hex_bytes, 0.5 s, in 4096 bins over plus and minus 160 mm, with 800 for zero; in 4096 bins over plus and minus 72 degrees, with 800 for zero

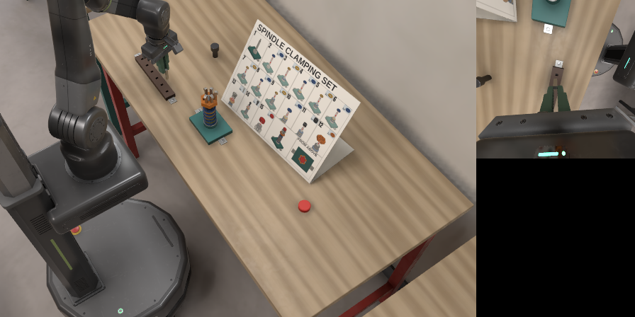R -237 1273 1183, 0 100 0, -64 0 -77, 7. Base. Camera 2249, 0 83 55, 100 0 0

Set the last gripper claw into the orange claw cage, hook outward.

B1A8DB5E280481E5BCFF4800800800
